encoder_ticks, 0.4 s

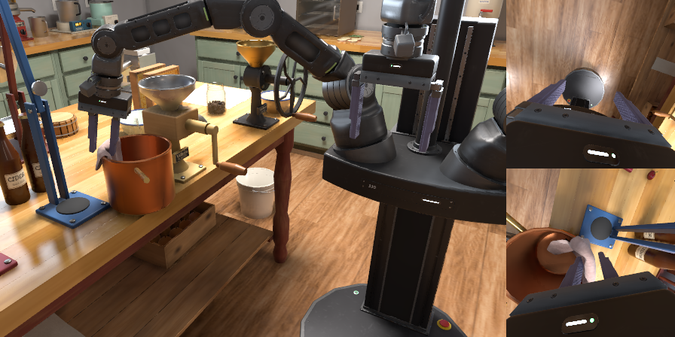R joints 22 34 -36 60 5 63 -82, 477 -675 1010, 11 -18 -98, 51 -84 21, 36. L joints -70 19 -34 97 -6 79 38, 391 -16 1145, 0 0 -100, 0 -100 0, 110. Torso joints 582. Camera 1106 127 1427, -77 -45 -45, -51 86 0
2303,2438,1641,2734,2108,2760,1116,36,1254,2261,1664,3152,1981,2951,2481,110,582

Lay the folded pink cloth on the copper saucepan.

2303,2438,1641,2734,2108,2762,1116,30,1254,2261,1664,3152,1981,2951,2481,110,582
